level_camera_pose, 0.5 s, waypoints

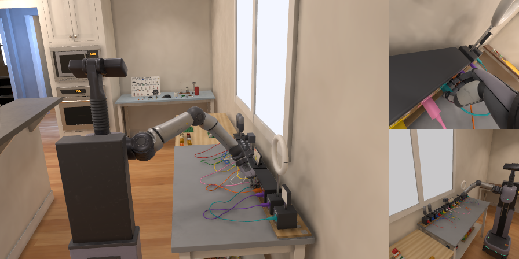R 270 728 1396, 26 96 7, 30 -1 -95, 10, tips 17 29 104, 22 53 107, 3 50 106, -10 44 101. Base. Camera 1582, -1 29 96, 100 4 0
R568682599526596507530499405010t500500500i500500500m500500500r500500500 B500500500

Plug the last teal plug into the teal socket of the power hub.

R566680599526596507531499405023t497494500i497506499m500506500r499513501
